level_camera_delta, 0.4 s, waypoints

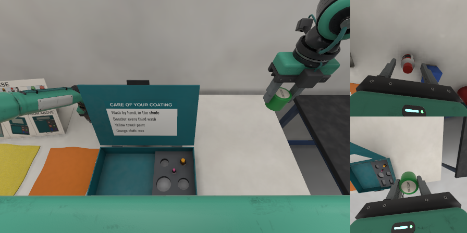R 273 326 293, 0 100 0, 100 0 0, 47. L -422 750 504, 0 100 0, 100 0 2, 70. Base. Head 0 54. Camera 790, 0 82 58, 100 0 0

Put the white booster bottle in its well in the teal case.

R500500500500500500492 L500500500500500500459 B500500500
